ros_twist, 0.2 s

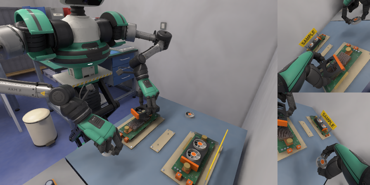R 457 -216 82, 0 1 -100, 90 44 1, 37, tips 15 20 124, 24 73 125, 6 72 125, -10 43 56, -22 42 51. L 409 47 82, -1 0 -100, -96 29 1, 51, tips 14 -12 124, 24 -78 125, 6 -78 126, -10 -43 56, -22 -41 51. Base. Camera 753 -405 471, -57 67 -47, 76 66 1

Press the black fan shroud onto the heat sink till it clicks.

right_twist: {linear: {x: 0.000, y: 0.000, z: 0.000}, angular: {x: 0.00, y: 0.00, z: 0.00}}
right_gripper: {position: 0.022}
right_thumb: {thumb_x: 0.003, thumb_y: -0.011, thumb_z: 0.000}
right_index: {index_x: -0.003, index_y: 0.009, index_z: -0.001}
right_middle: {middle_x: 0.000, middle_y: 0.005, middle_z: 0.000}
right_ring: {ring_x: 0.001, ring_y: -0.006, ring_z: 0.006}
right_little: {little_x: -0.002, little_y: 0.000, little_z: 0.006}
left_twist: {linear: {x: -0.011, y: -0.126, z: -0.016}, angular: {x: 0.02, y: 0.01, z: 0.81}}
left_gripper: {position: 0.037}
left_thumb: {thumb_x: 0.000, thumb_y: 0.000, thumb_z: 0.000}
left_index: {index_x: 0.000, index_y: 0.000, index_z: 0.000}
left_middle: {middle_x: 0.000, middle_y: 0.000, middle_z: 0.000}
left_ring: {ring_x: 0.000, ring_y: 0.000, ring_z: 0.000}
left_little: {little_x: 0.000, little_y: 0.000, little_z: 0.000}
cmd_vel: {linear: {x: 0.000, y: 0.000}, angular: {z: 0.00}}
